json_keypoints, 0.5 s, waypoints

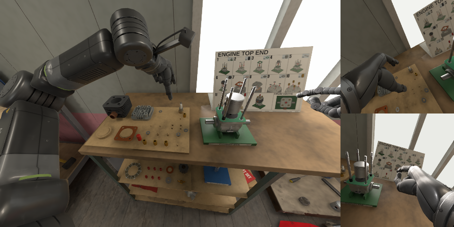R 528 -192 180, 29 49 -82, 92 9 38, 0, tips 33 78 94, 29 110 121, 5 40 64, -10 38 59, -22 37 55. L 511 208 213, 21 -12 -97, -93 -32 -16, 75, tips 15 -3 126, 23 -93 128, 6 -93 125, -10 -40 65, -21 -39 59. Base. Head 25 30. Camera 169 38 409, 68 37 -64, 41 -91 -8
{"right": {"points": [493.0, -250.5, 278.5, 519.0, -193.1, 175.9, 537.4, -191.3, 183.6], "thumb": [32.6, 77.8, 94.4], "index": [29.2, 109.7, 121.1], "middle": [5.3, 39.8, 64.4], "ring": [-9.8, 38.0, 58.9], "little": [-22.0, 37.0, 55.0]}, "left": {"points": [486.5, 222.2, 329.5, 467.2, 192.5, 205.4, 555.7, 223.3, 220.6], "thumb": [14.7, -3.2, 125.9], "index": [22.9, -93.4, 127.7], "middle": [6.4, -92.8, 125.3], "ring": [-9.8, -40.3, 64.8], "little": [-21.4, -39.3, 58.8]}, "base": [0.0, 0.0, 0.000], "head": [0.435, 0.525]}

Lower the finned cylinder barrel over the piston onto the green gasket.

{"right": {"points": [493.1, -249.6, 278.6, 519.1, -192.4, 175.9, 537.5, -190.5, 183.5], "thumb": [32.5, 78.4, 94.1], "index": [29.2, 109.5, 121.2], "middle": [5.4, 39.8, 64.3], "ring": [-9.9, 37.3, 58.8], "little": [-21.5, 37.2, 55.2]}, "left": {"points": [454.9, 328.5, 294.3, 443.8, 310.2, 165.1, 539.2, 342.6, 195.0], "thumb": [14.8, 3.4, 124.4], "index": [24.0, -99.4, 125.2], "middle": [5.9, -97.1, 125.2], "ring": [-9.8, -40.4, 66.4], "little": [-21.5, -39.4, 58.9]}, "base": [0.0, 0.3, 0.000]}
